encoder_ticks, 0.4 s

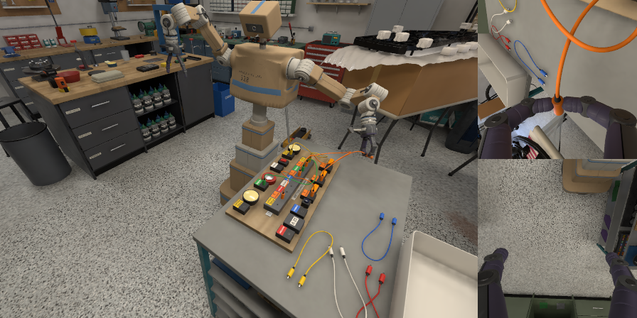R joints 147 10 -146 66 -85 64 31, 430 -290 1221, 2 0 -100, 0 100 0, 126, tips 0 -74 146, 0 74 147. L joints -37 51 78 100 -80 -27 80, 249 725 985, 56 36 -75, -67 -33 -66, 8, tips 0 13 129, 0 -11 130. Torso joints 525. Base. Camera 1209 718 1551, -64 -48 -60, -60 80 0
3718,2159,390,2798,1082,2774,2396,126,0,-74,146,0,74,147,1626,2634,2935,3181,1135,1737,2954,8,0,13,129,0,-11,130,525,0,0,2048

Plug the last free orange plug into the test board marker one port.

3717,2158,391,2797,1083,2773,2397,126,0,-74,146,0,74,147,1459,2523,3055,3348,1205,1874,3305,0,0,-6,115,0,18,107,526,0,0,2048
